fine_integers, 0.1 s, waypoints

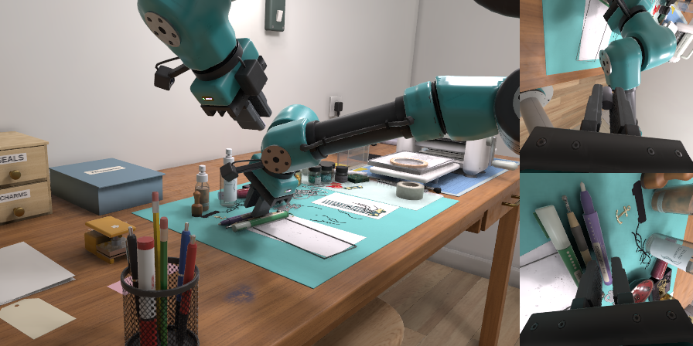R 956 -184 30, 49 -10 -87, 85 -16 50, 17. L 826 0 240, -3 -70 -72, 5 -72 69, 14. Camera 412 523 322, 59 -77 -24, -79 -61 3
95598,-18398,2987,20831,17243,4542,1652,82628,-35,23966,23712,460,-555,1403

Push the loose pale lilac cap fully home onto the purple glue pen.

95483,-18346,1746,20850,17262,4603,1761,82669,-23,23929,23783,474,-579,862
